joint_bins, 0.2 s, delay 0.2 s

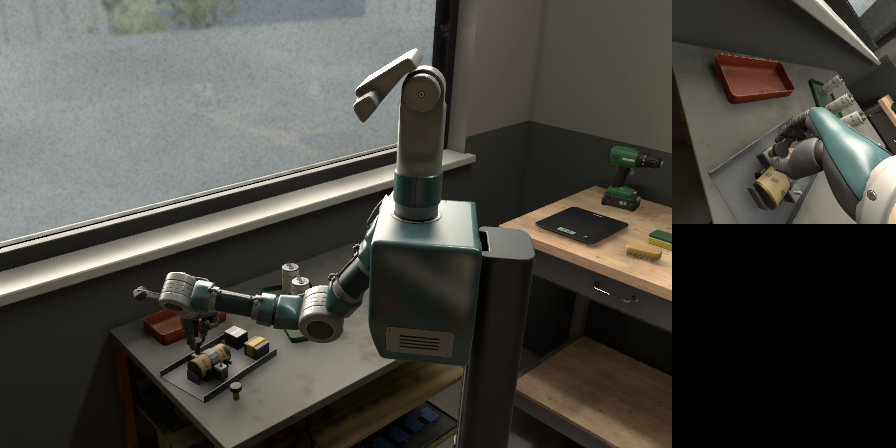R joints 30 13 -10 72 -21 -102 89, 577 -326 898, 0 -1 -100, -2 -100 1, 21, tips 15 28 125, 25 63 127, 6 64 127, -10 40 66, -21 39 60. Torso joints 833. Base. Camera 30 973 1800, 14 -91 -39, -99 -16 1

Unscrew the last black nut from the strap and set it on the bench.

110 154 125 152 171 172 67 15 128 132 127 128 126 128 128 126 128 128 128 127 128 128 127 128 128 128 128
